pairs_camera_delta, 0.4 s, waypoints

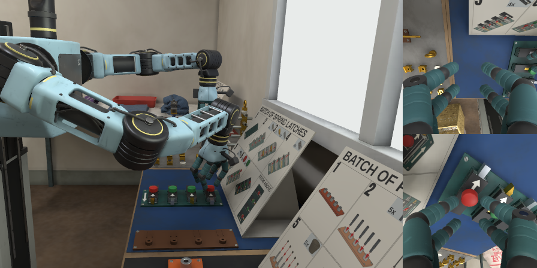R 18 139 955, -20 89 41, -77 12 -63, 28, tips 18 -22 131, 19 22 131, -19 21 131, -19 -21 131. L 16 -34 1116, -4 97 23, 10 23 -97, 30, tips 19 23 131, 19 -23 131, -19 -23 131, -19 23 131. Base. Camera 419, 4 -97 -24

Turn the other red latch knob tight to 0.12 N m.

R: position x=-6 y=+3 z=-16 rotation rx=+3.0 ry=-60.0 rz=-14.6 grip=-1 thumb thumb_x=+0 thumb_y=+1 thumb_z=+0 index index_x=+0 index_y=+0 index_z=+0 middle middle_x=+0 middle_y=+0 middle_z=+0 ring ring_x=+0 ring_y=+0 ring_z=+0 | L: position x=+0 y=+0 z=+0 grip=+1 thumb thumb_x=+0 thumb_y=+1 thumb_z=+0 index index_x=+0 index_y=+0 index_z=+0 middle middle_x=+0 middle_y=+0 middle_z=+0 ring ring_x=+0 ring_y=+0 ring_z=+0 | base forward=+0 left=+0 turn_left=+0.0
